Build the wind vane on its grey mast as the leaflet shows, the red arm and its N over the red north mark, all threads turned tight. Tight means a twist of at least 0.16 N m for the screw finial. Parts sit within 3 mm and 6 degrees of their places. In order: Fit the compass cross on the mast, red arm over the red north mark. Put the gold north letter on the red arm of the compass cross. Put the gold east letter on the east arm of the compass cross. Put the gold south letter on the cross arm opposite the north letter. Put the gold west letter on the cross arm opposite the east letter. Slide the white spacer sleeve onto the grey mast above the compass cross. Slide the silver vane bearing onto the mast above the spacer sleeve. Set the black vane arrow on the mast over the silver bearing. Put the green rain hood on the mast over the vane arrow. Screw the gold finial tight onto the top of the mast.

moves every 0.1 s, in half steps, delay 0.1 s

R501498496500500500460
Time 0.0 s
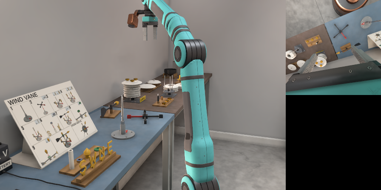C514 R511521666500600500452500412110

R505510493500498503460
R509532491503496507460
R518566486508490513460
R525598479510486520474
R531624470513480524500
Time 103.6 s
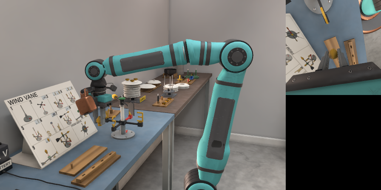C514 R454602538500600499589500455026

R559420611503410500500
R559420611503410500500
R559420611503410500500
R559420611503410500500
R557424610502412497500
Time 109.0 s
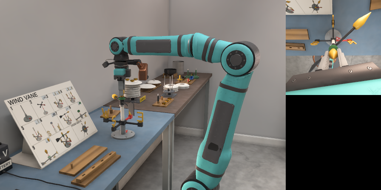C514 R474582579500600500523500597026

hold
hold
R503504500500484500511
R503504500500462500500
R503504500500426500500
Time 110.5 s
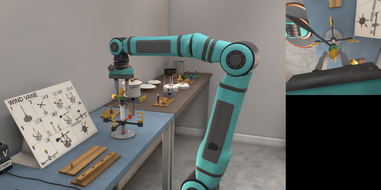C514 R474583580500600500401500514037

R500498500500364500500
R501498498499364502500
R503498500499364502500
R503498500499364502500
R503496500500364500500
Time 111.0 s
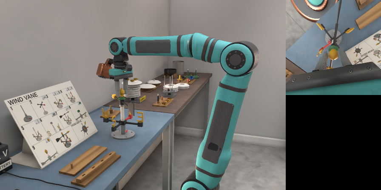C514 R474583580500600500435500424037

R500496500500366500500
R500498500500366500500
R501498498499364502500
R501498498499364502500
R503496500500364500500
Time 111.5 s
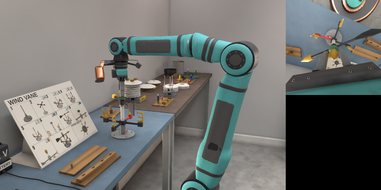C514 R474583580500600500530500405037

R503498500500364500500
R501498498500364500500
R501498498498364499500
R500496500498368499500
R502498501500400500500
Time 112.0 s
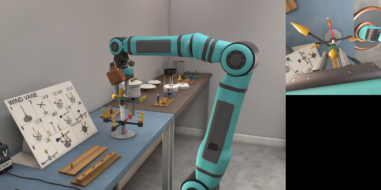C514 R474582579500600500597500475037

R503498500500444500500
hold
R501498498
hold
R501498498500502500463
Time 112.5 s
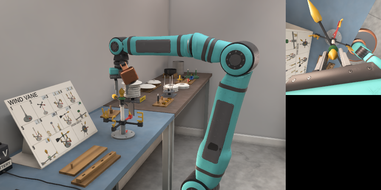C514 R474582580500600499598500519037

R501498498500514500500
R501498498500532500500
R501498498500566500500
R501498498500600500500
R501498498500624500500
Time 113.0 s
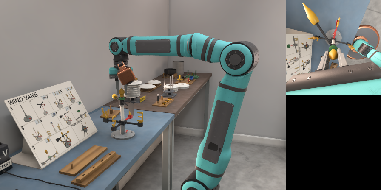C514 R474582580500600499600500503026

R501498498500634500500
R501498498500636500500
R500498500500636500500
R500498500500636500500
R500498500500636500500
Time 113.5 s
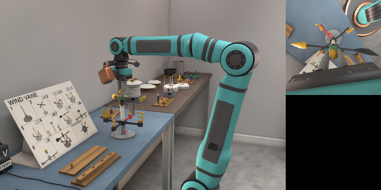C514 R474582580500600499559500420026

R500498500500636500500
R500498500500636500500
R499498502500636500500
R499498502500636500500
R499498502500636500500
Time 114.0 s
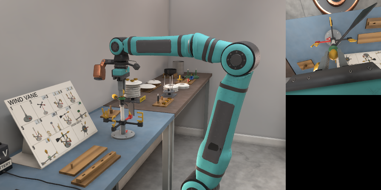C514 R474583579499600500464500407026

R499498502500636500500
R500498503500636500500
R500498503500636500500
R500498503500636500500
R500498503500636500500
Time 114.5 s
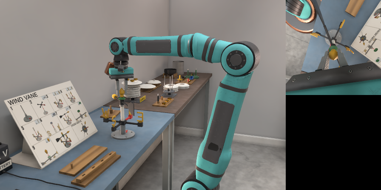C514 R474583579500600500404500471026

R500498503500636500500
R502498504500636500500
R503498502500636500500
R503498502500636500500
R503498502500636500500
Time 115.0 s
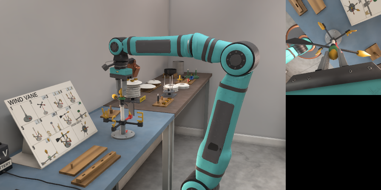C514 R474583579500600500432500573026

R503498502500636500500
R503498502500634500500
R503498502500608500500
R504498501500564500500
hold
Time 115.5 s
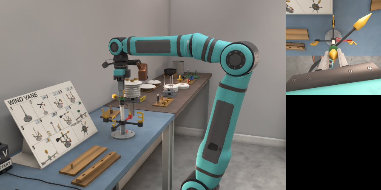C514 R474583579500600500522500597026

hold
hold
R504498501500496500511
R504498501500482500500
R503498500500462500500
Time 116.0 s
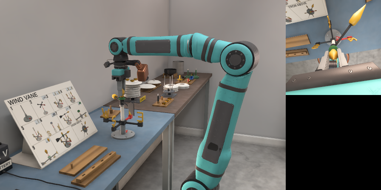C514 R474583580500600500533500594026

R501498498500426500500
R501498498500396500500
R501498498500374500500
R501498498500366500500
R500498500500364500500
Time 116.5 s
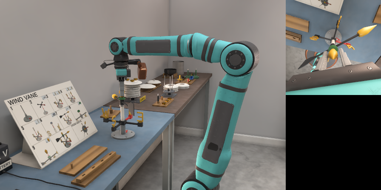C514 R474583580500600500488500599037

R503498500500364500500
R503498500502364501500
R503498500502364501500
R501498498502364501500
R501498498500364500500
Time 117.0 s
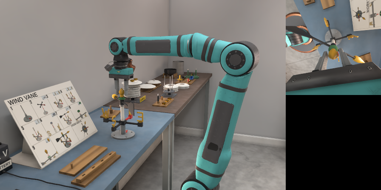C514 R474583580500600500406500534037

R501498498500364500500
R501498498500364500500
R501498498499364502500
R503498500499364502500
R503498500499364502500
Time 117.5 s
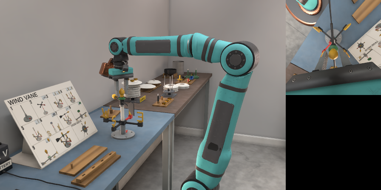C514 R474583580500600500421500438037

R503498500500364500500
R501498498500364500500
R501498498500366500500
R501498498500366500500
R503498500500364500500
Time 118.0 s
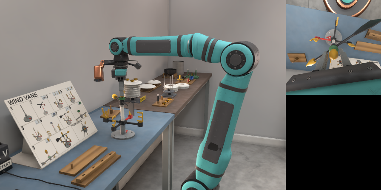C514 R474583580500600500510500401037

R503498500500364500500
R503498500498364499500
R501498498498364499500
R500498500498364499500
R500498500500368500500
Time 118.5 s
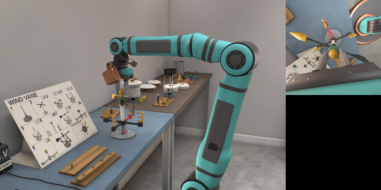C514 R474583580500600500590500456037

R503498500500400500500
R503498500500444500500
hold
hold
R501498498
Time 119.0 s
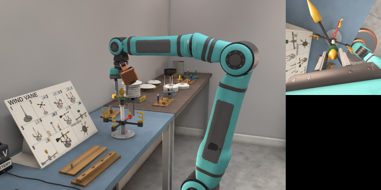C514 R474583580500600500598500518037

hold
hold
hold
R502498497
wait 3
R500498500500516500463
R500498500500538500500
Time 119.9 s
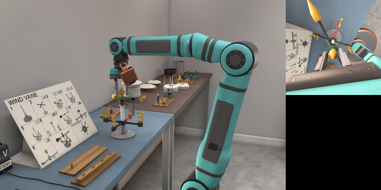C514 R474583579500600499598500518037

R501498498500574500500
R501498498502606501500
R501498498502626501500
R501498498500634500500
R501498498500636500500
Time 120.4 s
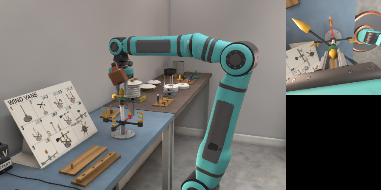C514 R474583579500600500593500464026

R501498498502636501500
R503498500502636501500
R503498500500636500500
R503498500500636500500
R503498500500636500500
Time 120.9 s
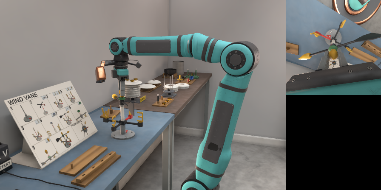C514 R474583579500600499520500402026

R501498498500636500500
R501498498501636498500
R503498500501636498500
R503498500501636498500
R503498500501636498500
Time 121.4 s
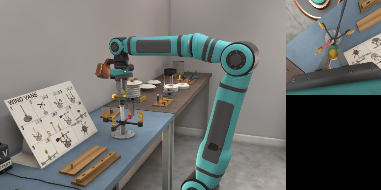C514 R474583579500600500427499431026

R503498500501636498500
R503498500501636498500
R503498500501636498500
R503498500501636498500
R503498500500636500500
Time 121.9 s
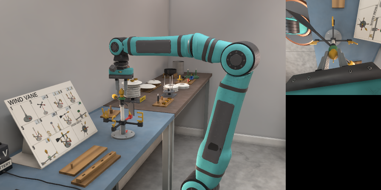C514 R474583579500600500403500525026

R503498500500636500500
R503498500498636499500
R503498500498636499500
R503500500498636499500
R503500500498632499500
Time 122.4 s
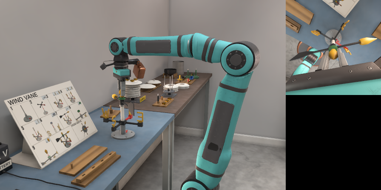C514 R474583579500600500470500595026

R503500500498600499500
R503498500500556500500
hold
hold
hold
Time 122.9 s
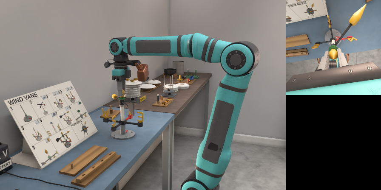C514 R474583579500600500533500594026

R503498500498482499511
R503498500498462499500
R501498498500424500500
R501498498500394500500
R501498498500372500500
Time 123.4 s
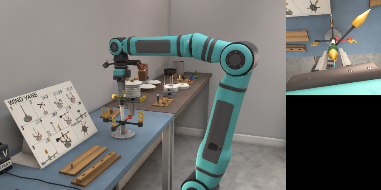C514 R474583580501600500515500599037

R501498498500366500500
R500500500500364500500
R501498498500364500500
R503498500500364500500
R503498500499364502500
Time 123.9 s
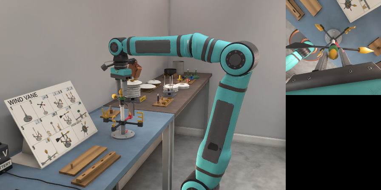C514 R474583579501600500434500575037

R503498500500364503500
R501498498500364503500
R501498498502364501500
R501498498500364500500
R501498498500366500500
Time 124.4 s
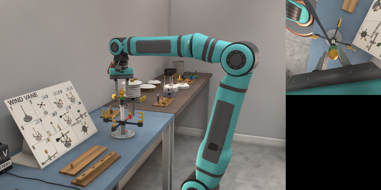C514 R474583579500600500403500474037

R503498500500366500500
R503498500500364500500
R503498500500364500500
R501498498499364502500
R501498498497364500500
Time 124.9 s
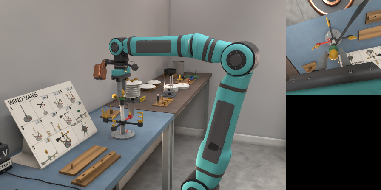C514 R474583579500600501461501408037

R501498498498364499500
R500498500500364500500
R503498500500364500500
R503498500500364500500
R503498500500364500500
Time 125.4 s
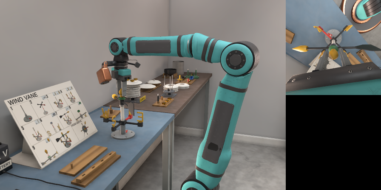C514 R474583579500600500565500424037

R501498498500364500500
R501498498498368499500
R501498498500402500500
R500498500500444500500
hold
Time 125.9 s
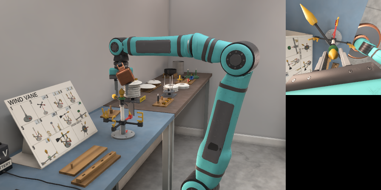C514 R474583579500600499599500510037

R503498500
hold
R503498500500502500463
R501498498500514500500
R501498498500532500500
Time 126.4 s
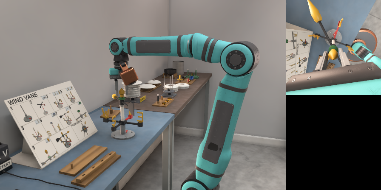C514 R474583579500600500598500519027

R501498498500566500500
R501498498500600500500
R501498498500624500500
R501498498500634500500
R501498498500636500500
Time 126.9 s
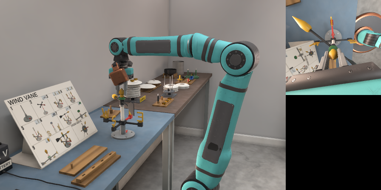C514 R474583579500600500595500468026

R501498498500636500500
R501498498500636500500
R501498498500636500500
R501498498500636500500
R501498498500636500500
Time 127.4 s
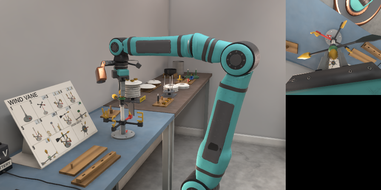C514 R474583579500600500523500403026

R500498500500636500500
R500498500500636500500
R500498500500636500500
R500498500500636500500
R500498500500636500500
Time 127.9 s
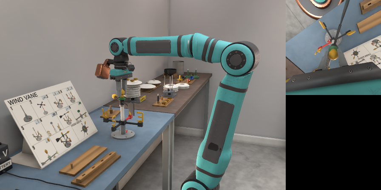C514 R474583579500600500430500429026

R502498501500636500500
R502498501500636500500
R502498501500636500500
R502498501500636500500
R503498500500636500500
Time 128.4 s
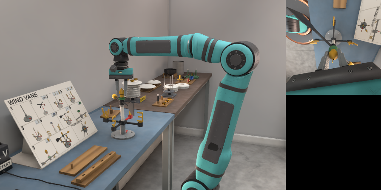C514 R474583579500600500402500521026

R503498500500636500500
R503498500500636500500
R503498500500636500500
R503498500500636500500
R503498500500634500500
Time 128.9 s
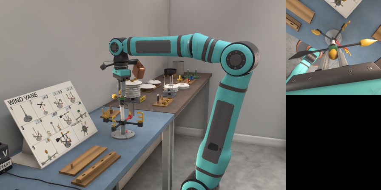C514 R474583579500600500466500594026

R503498500500608500500
R503498500500564500500
hold
hold
hold
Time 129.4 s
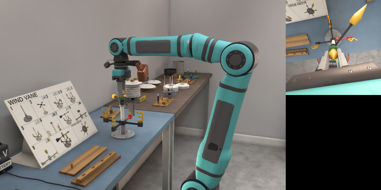C514 R474583579500600500533500594026

R503498500500498500511
R503498500500484500500
R503498500500462500500
R501498498500424500500
R501498498500392500500
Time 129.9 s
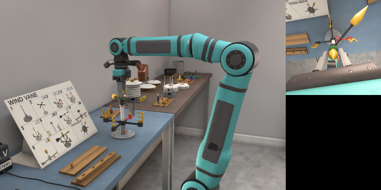C514 R474583580500600500525500597037

R501498498500370500500
R501498498500362500500
R503498500500360500500
R503498500502360501500
R503498500502360501500
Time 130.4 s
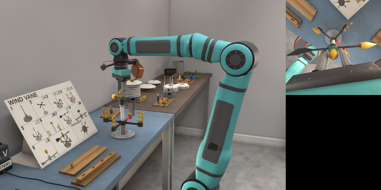C514 R474583579500600500449500586037

R501498498502360501500
R501498498500360500500
R501498498500362500500
R501498498500362500500
R501498498499362502500
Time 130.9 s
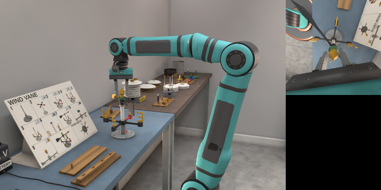C514 R474583579500600500401500489037

R503498500499360502500
R503498500499360502500
R503498500500360500500
R501498498500360500500
R500498500500360500500
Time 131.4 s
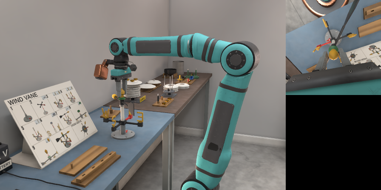C514 R474583579500600500449500414037

R501498498499360502500
R503498500499360502500
R503498500500362500500
R503498500500362500500
R501498498500368500500
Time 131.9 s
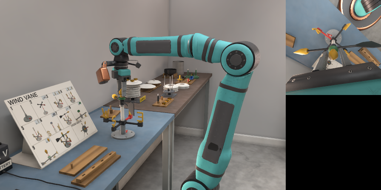C514 R474583579499600500558500418037

R501498498500406500500
R501498498500450500500
hold
hold
hold
